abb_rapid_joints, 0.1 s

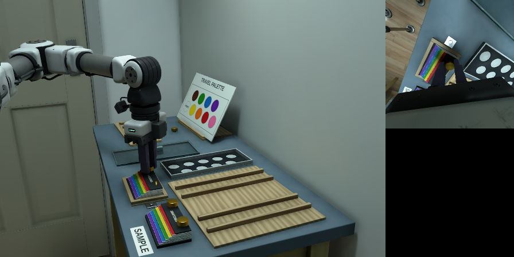R joints -79 94 89 134 86 88 167, 579 72 44, 0 0 -100, 67 74 0, 21. Torso joints 571. Base. Camera 460 -749 407, 26 91 -31, 96 -28 -2
MoveAbsJ [-79.2,94.3,88.9,134.0,86.2,87.7,167.4], vmax, fine, tool0;
g_MoveTo 20.5;
Set_torso [570.7];
Set_base [0.0,0.0,0.0];

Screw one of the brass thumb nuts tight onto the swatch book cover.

MoveAbsJ [-79.2,94.3,88.9,134.0,86.2,87.7,166.9], vmax, fine, tool0;
g_MoveTo 35.5;
